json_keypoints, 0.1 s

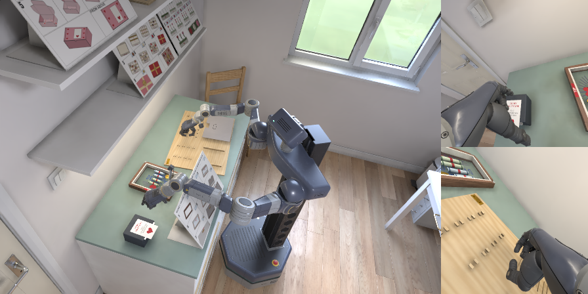R 424 -546 60, -3 0 -100, 99 -17 -3, 7, tips 17 31 106, 18 62 108, 7 44 75, -10 40 66, -22 39 59. L 693 40 201, 1 -14 -99, -100 8 -2, 64, tips 15 7 125, 15 -101 125, 6 -44 74, -9 -40 66, -21 -40 60. Base. Camera 694 877 1422, -24 -67 -70, -96 25 9
{"right": {"points": [427.8, -545.9, 180.2, 411.0, -544.1, 60.6, 437.2, -548.6, 59.9], "thumb": [17.4, 31.5, 106.5], "index": [18.1, 62.5, 107.9], "middle": [6.7, 43.6, 74.6], "ring": [-10.0, 40.2, 66.0], "little": [-21.7, 39.2, 59.4]}, "left": {"points": [692.5, 56.4, 320.2, 651.4, 42.9, 200.6, 735.2, 36.5, 202.1], "thumb": [15.0, 6.9, 124.6], "index": [15.2, -100.7, 125.3], "middle": [6.3, -43.6, 74.3], "ring": [-9.5, -40.3, 66.5], "little": [-21.2, -39.5, 59.6]}, "base": [0.0, 0.0, 0.000]}

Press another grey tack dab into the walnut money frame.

{"right": {"points": [420.1, -570.0, 179.5, 405.0, -566.3, 59.8, 430.2, -575.1, 59.3], "thumb": [17.5, 31.2, 106.5], "index": [18.1, 62.6, 107.9], "middle": [6.7, 43.6, 74.7], "ring": [-10.0, 40.5, 65.9], "little": [-21.5, 39.3, 59.3]}, "left": {"points": [692.6, 56.6, 319.5, 651.7, 43.2, 200.0, 735.0, 36.8, 201.4], "thumb": [15.7, 6.9, 124.3], "index": [15.2, -100.7, 125.5], "middle": [6.3, -43.7, 74.6], "little": [-21.1, -39.6, 59.7]}, "base": [0.0, -0.1, -0.001]}
